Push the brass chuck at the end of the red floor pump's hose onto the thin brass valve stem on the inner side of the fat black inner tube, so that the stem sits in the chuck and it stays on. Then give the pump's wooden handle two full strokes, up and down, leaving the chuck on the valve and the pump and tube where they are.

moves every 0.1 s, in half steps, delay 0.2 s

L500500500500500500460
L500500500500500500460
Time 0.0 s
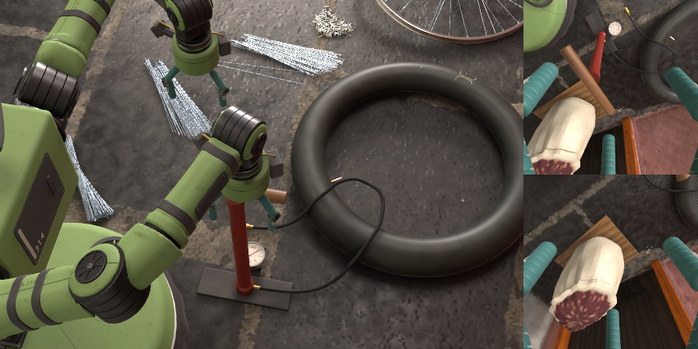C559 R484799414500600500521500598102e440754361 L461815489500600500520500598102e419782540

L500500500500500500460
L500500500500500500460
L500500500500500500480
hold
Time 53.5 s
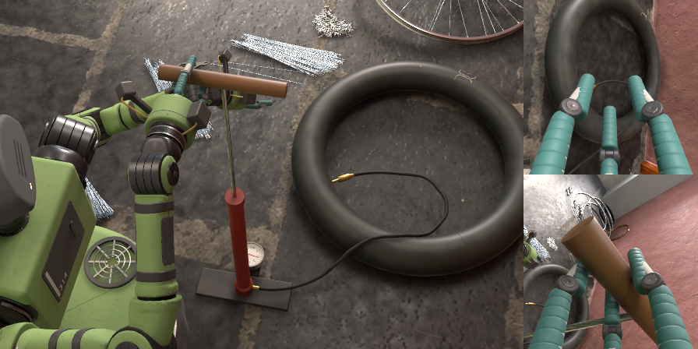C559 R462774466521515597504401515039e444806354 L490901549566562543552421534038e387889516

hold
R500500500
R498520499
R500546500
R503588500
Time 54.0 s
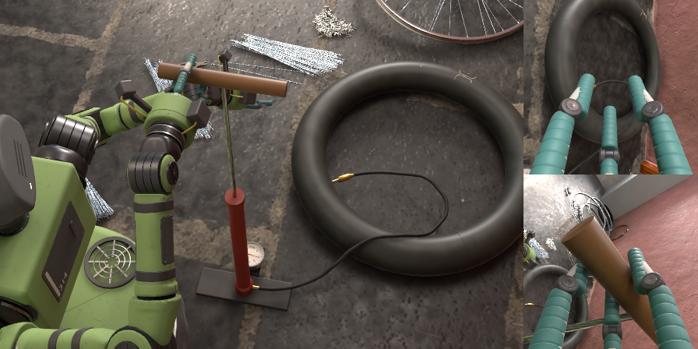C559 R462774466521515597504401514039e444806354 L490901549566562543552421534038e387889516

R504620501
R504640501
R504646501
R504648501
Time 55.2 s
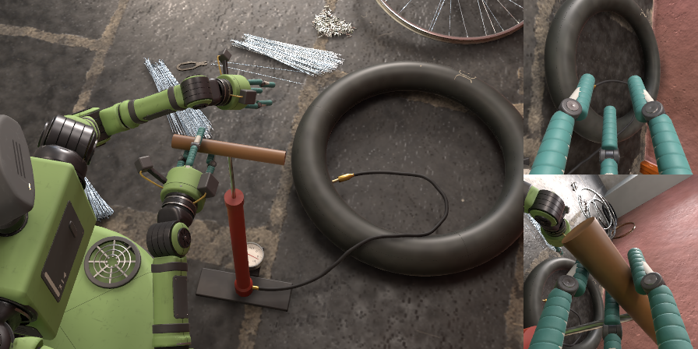C559 R461831466521511597502401511039e444848345 L490901549566561543551421534038e387889516

R504646501
R504628501
R504606501
R503578500
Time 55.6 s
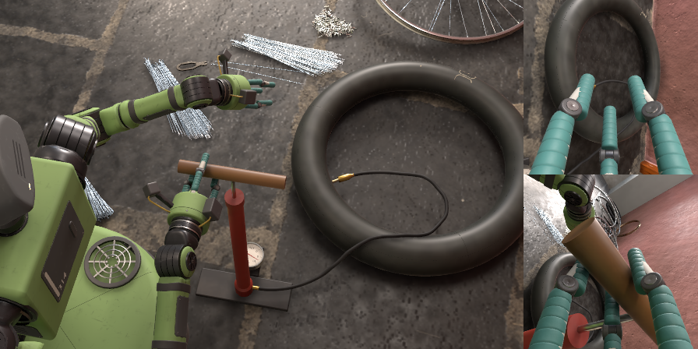C559 R461855466521510597502401510039e438864343 L490901549566561543551421534038e387889516

R503554500
hold
R504518501
R504494501
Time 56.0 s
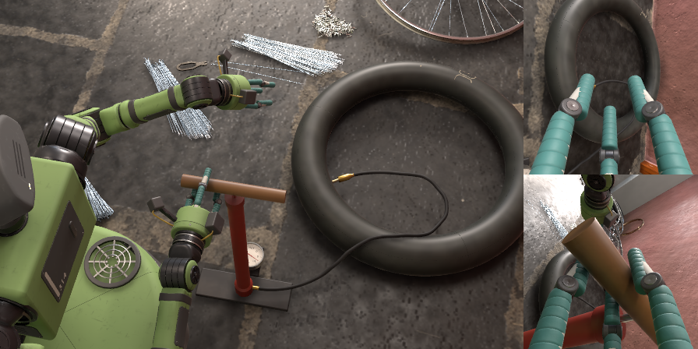C559 R461867466521510597502401510039e435870343 L490901549566561543551421534038e387889516

R504468501e518468499
R503436500
R497406500
R497390500
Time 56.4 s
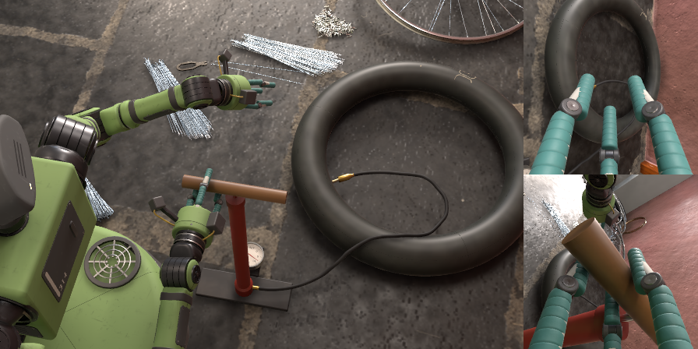C559 R462867466521513597503401512039e436868343 L490901549566562543552421534038e387889516

R497382500
R497376500
R498376499e526416505
R498376499e522412507
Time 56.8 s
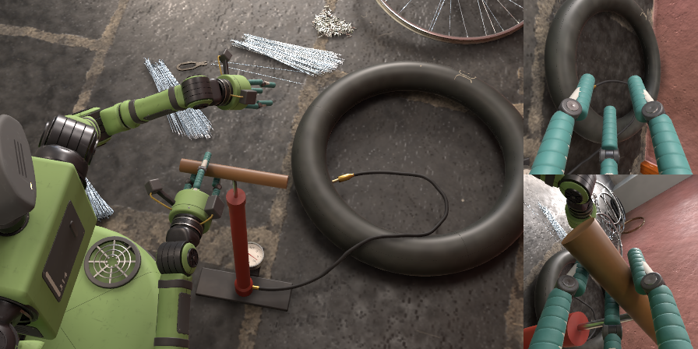C559 R462849466521514597504401514039e441857344 L491901549566562543552421534038e387889516

R498376499e518408506
R498376499e512410507
R501376498e507410508 Le500502500
R501374498e502412511
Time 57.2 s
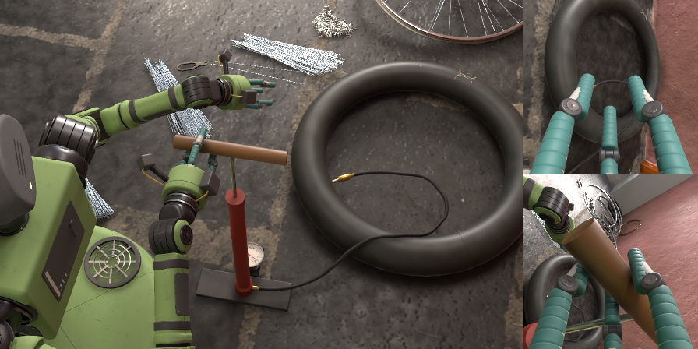C559 R462826466520515597504401514039e446840345 L490901549566562543552421534038e387889516

R500376500e498416513
R500376500
R500376497
R500374497
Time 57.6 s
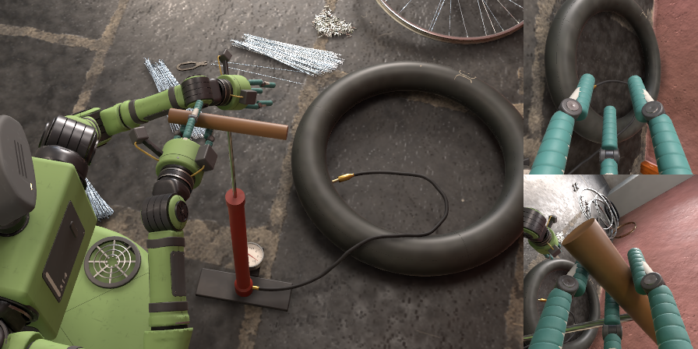C559 R462804466520515597504401515039e447823347 L490901549566562543552421534038e388890516

R500378497
R498402499
R498432499
R501462498
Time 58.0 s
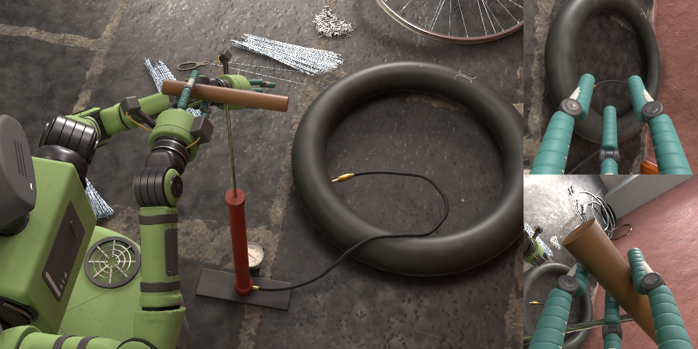C559 R462782466520515597504401515039e445810352 L490901549566562543552421534038e387889516

hold
hold
hold
R498520499
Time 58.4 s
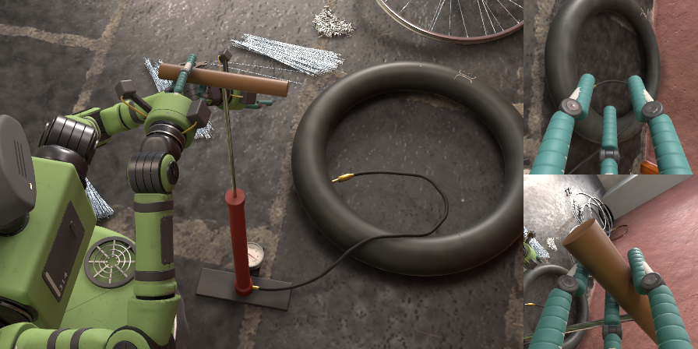C559 R462774466521515597504401515039e443805354 L490901549566562543552421534038e387889516

R498546499
R503588500
R509622502
R507642500
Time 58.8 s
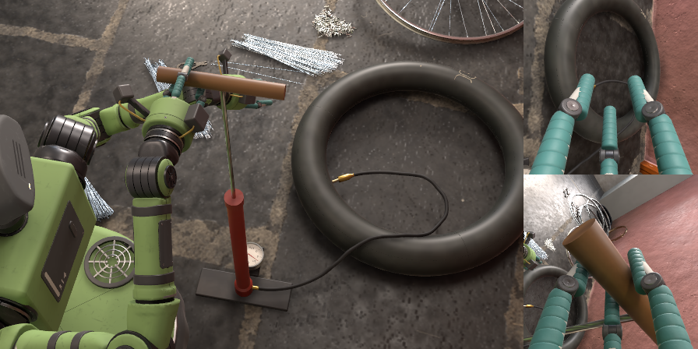C559 R461777466521513597503401513039e444806353 L490900549566561543551421534038e387889516

R507650500
R507650500
R506650502
R506652502
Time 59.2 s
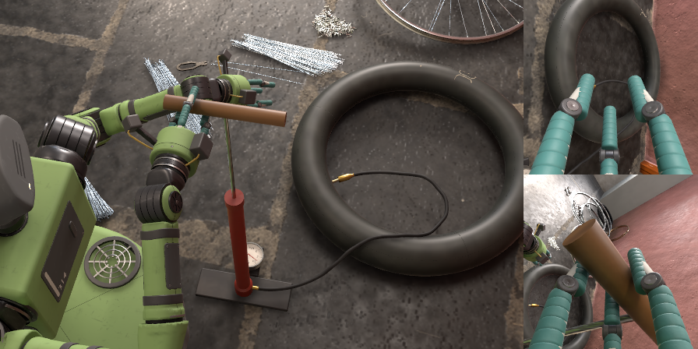C559 R461799466521511597502401511039e446819348 L490901549566561543551421534038e387889516

R506652502
R506652502
R506650502
R506652502
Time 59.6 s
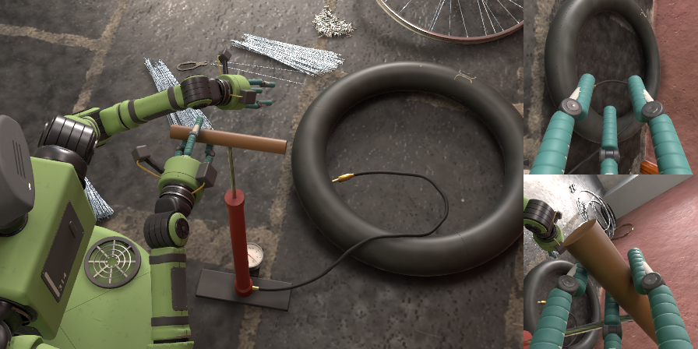C559 R461822466521511597502401511039e446837345 L490901549566561543551421534038e387889516

R504652501
R504652501
R504648501
R504632501
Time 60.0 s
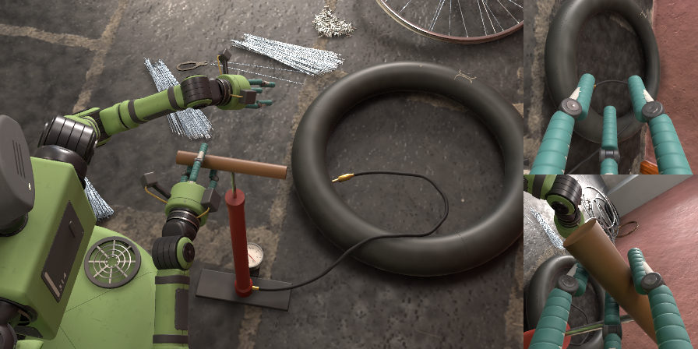C559 R461846466521510597502401510039e442855344 L490901549566561543551421534038e387889516

R504610501
R504582501
R504558501
R504540501
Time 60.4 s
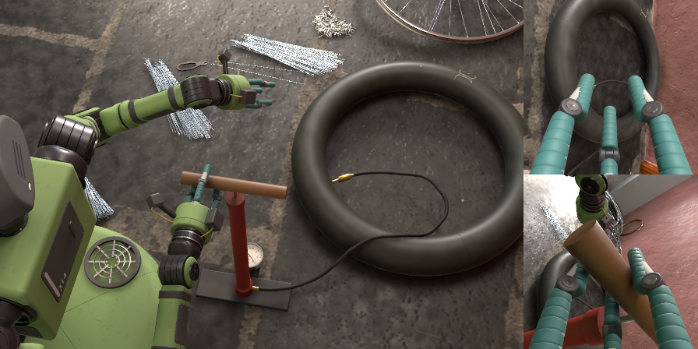C559 R461864466520510597502401510039e436867343 L490901549566561543551421534038e387889516

hold
hold
hold
R504516501493500502527
R504508501
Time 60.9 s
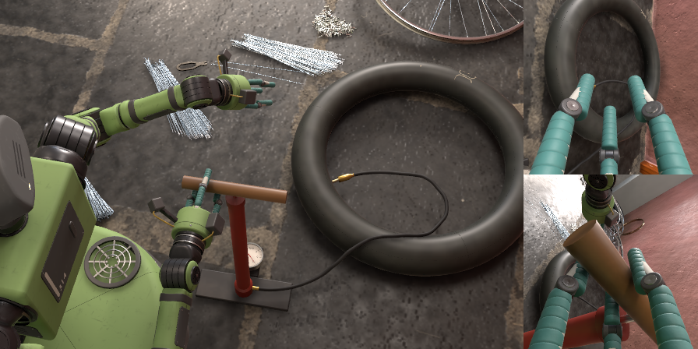C559 R461868466520510597502401510039e435869343 L490900549566561543551421534038e387889516

R503506500
R497498498
R498506473e497488475
R492500451e489484452
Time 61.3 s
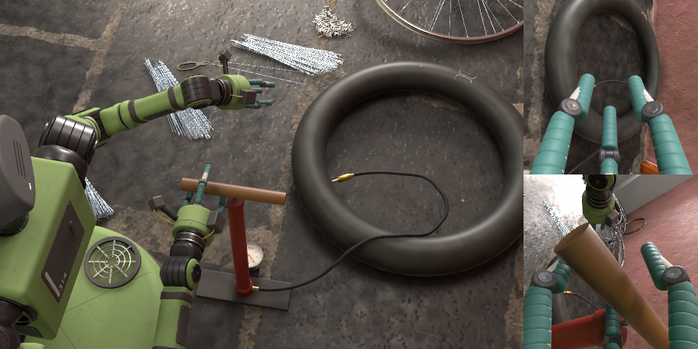C559 R462867466520512597503401512066e436868343 L490901549566562543551421534038e387889516

R486496432e484478432
R482492424e477474425
R480484417e475462418
R479474411e471448413
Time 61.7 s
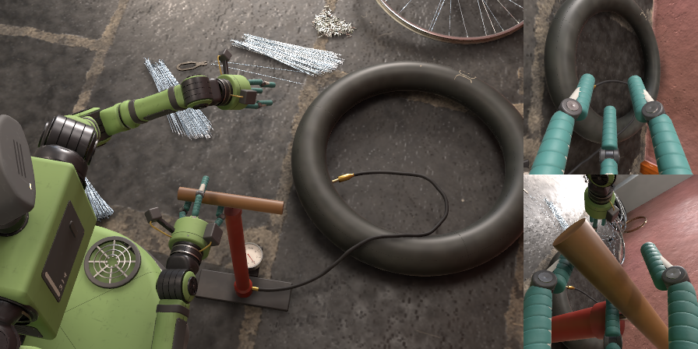C559 R460866457520513597503401513066e435865336 L490901549566562543551421534038e387889516

R479466409500500500500e466436409
R480458414
R484468442
hold
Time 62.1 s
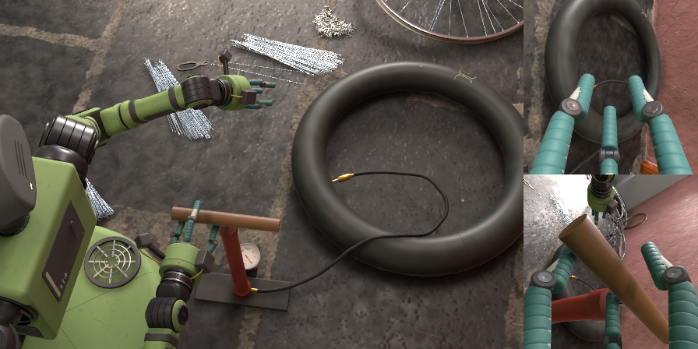C559 R457862441521514597503401514067e429857320 L490901549566562543552421534038e387889516

hold
hold
hold
R498498499502500501460
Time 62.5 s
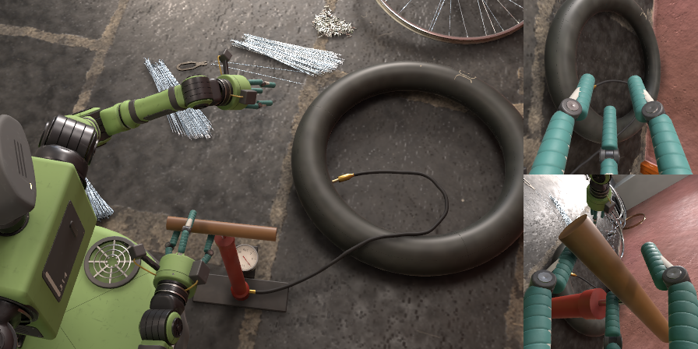C559 R456860436521514597502401514067e426850313 L490901549566562543552421534038e387889516

R498498499502500501460
R498496499502500501460
R498496499502500501460
R498496499500500503490
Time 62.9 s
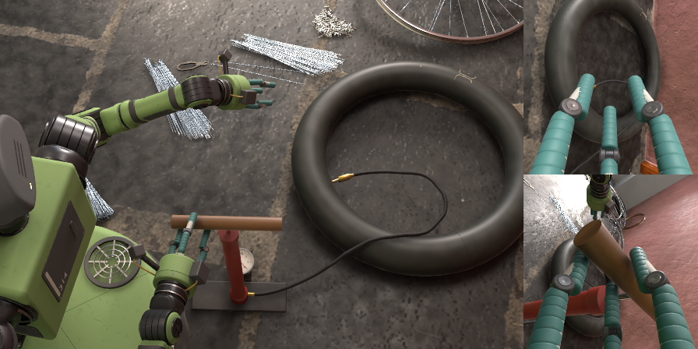C559 R456860436521514597502401514041e426851313 L490901549566562543552421534038e387889516

R498496499500500503490
R500496500502500504490
hold
hold
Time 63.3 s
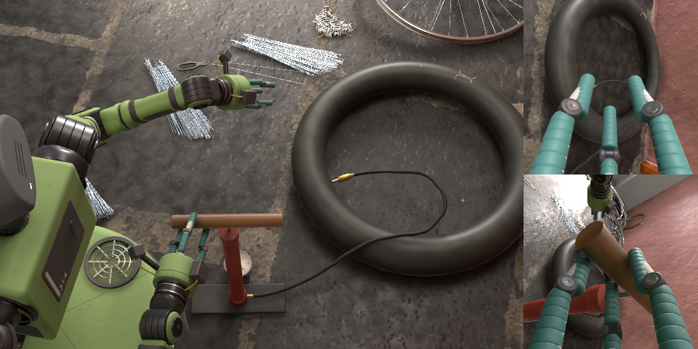C559 R456860436521514597502401514041e426850313 L490901549566562543552421534038e387889516

R498498499
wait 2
R501498506500500503500
R501496516
R504496528496500505500
R505494536495500504500
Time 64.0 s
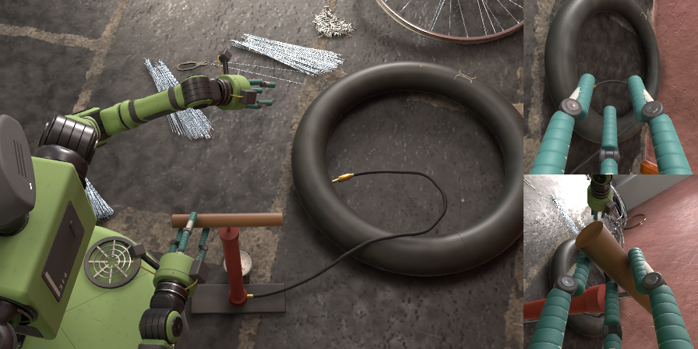C559 R456860436521515597502401515041e426850313 L490901549566562543552421534038e387889516

R505494544492500504500
R504494548492500504500
R505494549492502504500
R505494549492502504500
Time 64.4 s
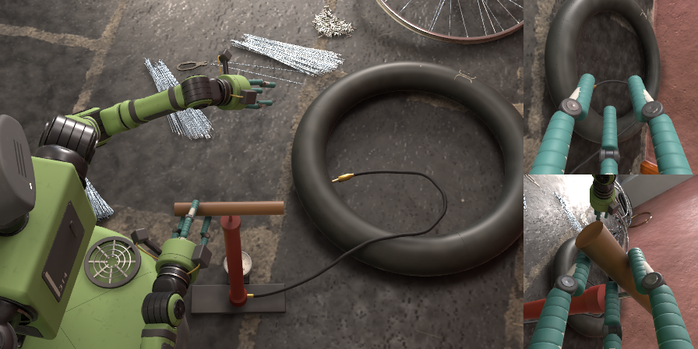C559 R456859444520520596502402520040e431851319 L490901549566562543552421534038e387889516

R505494546492500504500
R505496544494500505500
R504496538495500504500
R503498532495500504500
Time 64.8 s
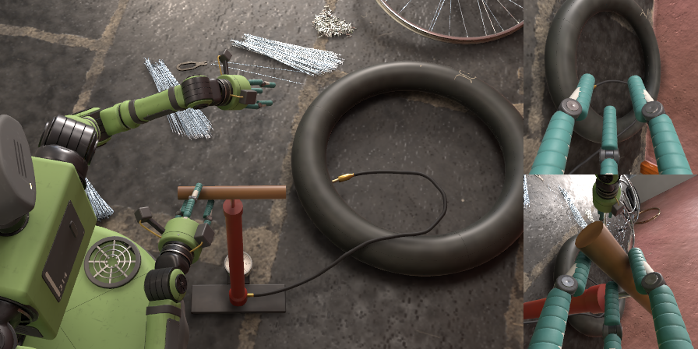C559 R458859453521526594503404526040e437852329 L490901549566562543552421534038e387889516

R503502525e514492528
R500504520498500503500e510494520
R500506513
hold
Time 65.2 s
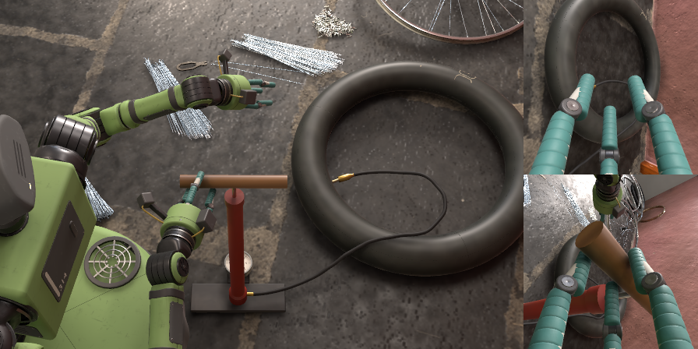C559 R458858458521529593504404529040e441851336 L490901549566562543551421534038e387889516

hold
hold
R500508493500500503500
R501510483503500502500
R500510470505500504500
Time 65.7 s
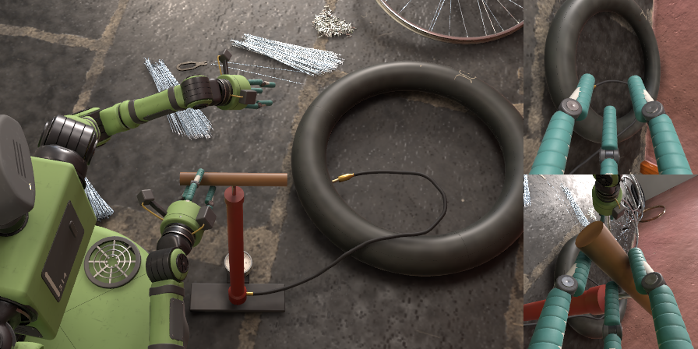C559 R458858459521529593504404529040e441850337 L490901549566562543551421534038e387889516

R501510463506500502500
R500508460508500503500
R503508462508502503500
R504506475506506502500
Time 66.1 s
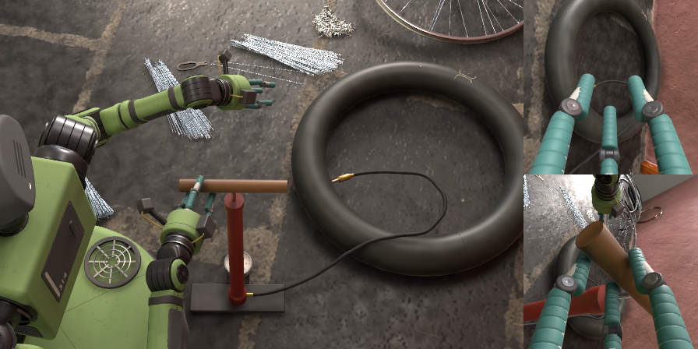C559 R458859455521526594504404526040e439852332 L490901549566562543551421534038e387889516

R503506490503510502500
R506506505502514504500
R506506515500516503500
R509506522500518503500
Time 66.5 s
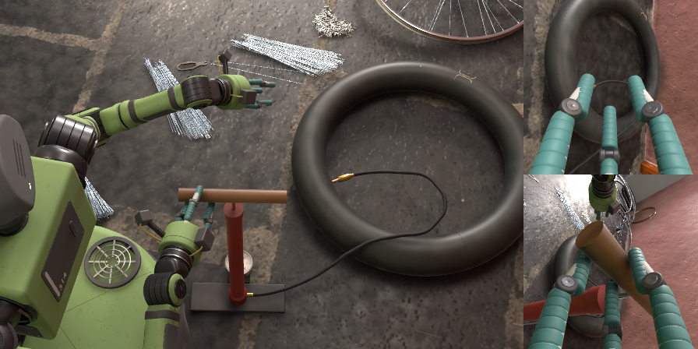C559 R458859450523523595504403522040e435856328 L490901549566562543551421534038e387889516

R509504522500518503500
R510504520500516503500
R507504520500514503500
R503506520500512503500
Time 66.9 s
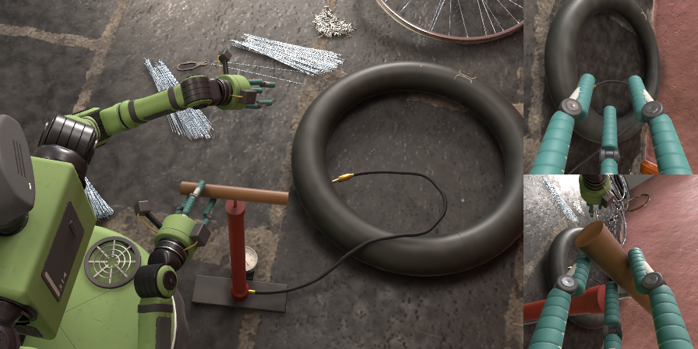C559 R459859454532522592506403521040e434865334 L490901549566562543551421534038e387889516

R498508519499510502500
R492508517499506502500
R491510516497504500500
R488510513
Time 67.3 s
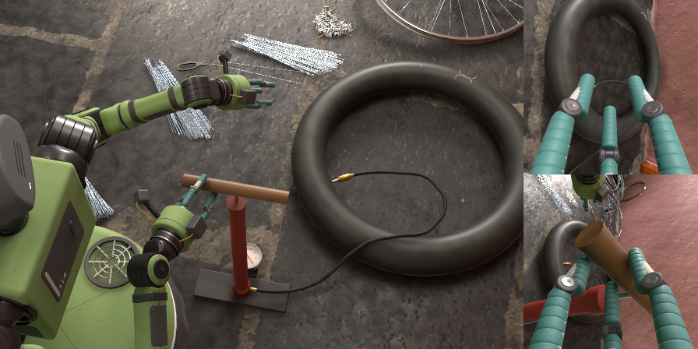C559 R459859458539523589507403522040e434870341 L490901549566562543551421534038e387889516

R490508510499502502500
R494508505
R499506502500500503500
hold
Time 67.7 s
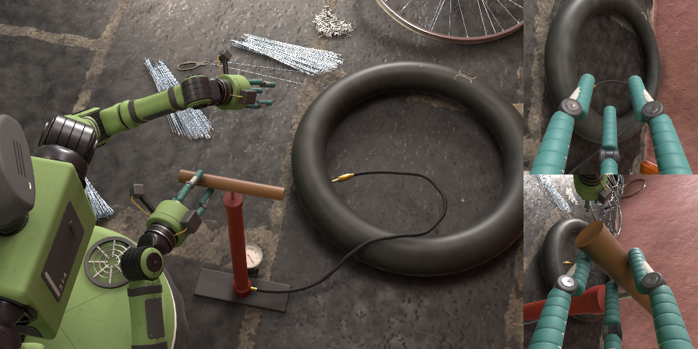C559 R457860461541523588506403523040e434872345 L490901549566562543551421534038e387889516

hold
R503516500
R503530500
R503542500
R503550500
